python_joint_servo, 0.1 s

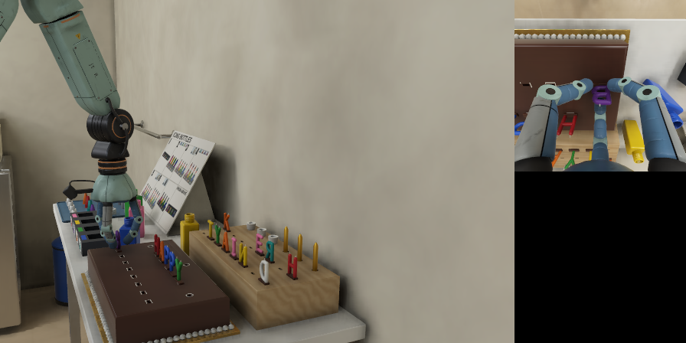R joints -24 21 129 -6 26 -32, 342 151 93, 2 0 -100, 49 87 1, 25, tips 0 -20 146, 17 10 146, -19 11 147. Torso joints 315. Base. Camera 175 -924 433, 42 89 -17, 91 -42 2
arm.servo_j([-0.416, 0.358, 2.251, -0.099, 0.446, -0.553])
arm.gripper.move(0.025)
arm.move_thumb(0.000, -0.020, 0.146)
arm.move_index(0.017, 0.010, 0.146)
arm.move_middle(-0.019, 0.011, 0.147)
torso.move(0.315)
base.move(0.000, 0.000, 0.000)

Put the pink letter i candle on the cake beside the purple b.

arm.servo_j([-0.418, 0.295, 2.239, -0.086, 0.522, -0.567])
arm.move_thumb(0.000, -0.021, 0.146)
arm.move_index(0.018, 0.010, 0.147)
arm.move_middle(-0.018, 0.011, 0.147)
